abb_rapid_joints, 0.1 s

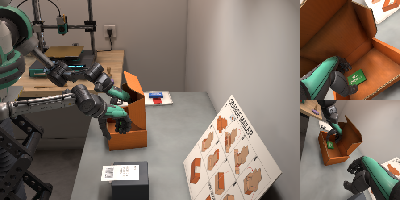R joints 42 80 -48 111 100 -44 -28, 464 -272 1000, 9 11 -99, 68 72 14, 30, tips 15 24 124, 21 69 126, 5 69 126, -13 70 121, -28 72 109. L joints 37 12 -51 100 5 -91 53, 491 -6 924, 0 1 -100, -100 -3 0, 51, tips 15 -13 125, 21 -79 125, 4 -80 126, -13 -80 122, -28 -77 110. Torso joints 330. Base. Camera 511 -1272 1571, 7 91 -41, 100 -8 -1
T_ROB_R: MoveAbsJ [42.4,80.3,-47.9,110.7,100.3,-43.9,-28.3], vmax, fine, tool0;
T_ROB_R: g_MoveTo 30.1;
T_ROB_R: Set_thumb [15.5,24.1,124.1];
T_ROB_R: Set_index [21.1,69.1,125.6];
T_ROB_R: Set_middle [4.5,69.3,125.8];
T_ROB_R: Set_ring [-12.6,70.4,121.3];
T_ROB_R: Set_little [-27.7,71.9,109.3];
T_ROB_L: MoveAbsJ [37.4,12.3,-51.4,100.3,5.1,-90.5,53.2], vmax, fine, tool0;
T_ROB_L: g_MoveTo 51.2;
T_ROB_L: Set_thumb [14.7,-13.1,124.6];
T_ROB_L: Set_index [21.1,-78.7,125.3];
T_ROB_L: Set_middle [3.8,-79.9,125.6];
T_ROB_L: Set_ring [-12.9,-80.3,122.0];
T_ROB_L: Set_little [-27.8,-77.4,109.7];
Set_torso [329.9];
Set_base [0.0,0.0,0.0];

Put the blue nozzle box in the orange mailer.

T_ROB_R: MoveAbsJ [42.4,80.3,-47.9,110.7,100.3,-43.9,-28.2], vmax, fine, tool0;
T_ROB_R: g_MoveTo 30.4;
T_ROB_R: Set_thumb [15.5,24.2,123.7];
T_ROB_R: Set_index [21.5,69.3,124.9];
T_ROB_R: Set_middle [4.5,69.4,125.8];
T_ROB_R: Set_little [-28.4,71.9,109.7];
T_ROB_L: MoveAbsJ [38.0,12.4,-50.1,108.8,6.0,-99.6,52.7], vmax, fine, tool0;
T_ROB_L: g_MoveTo 77.1;
T_ROB_L: Set_thumb [14.7,0.6,124.6];
T_ROB_L: Set_index [21.1,-94.1,125.3];
T_ROB_L: Set_middle [3.8,-94.6,125.6];
T_ROB_L: Set_ring [-12.9,-95.0,122.0];
T_ROB_L: Set_little [-27.4,-94.3,107.3];
Set_base [0.1,0.1,0.0];
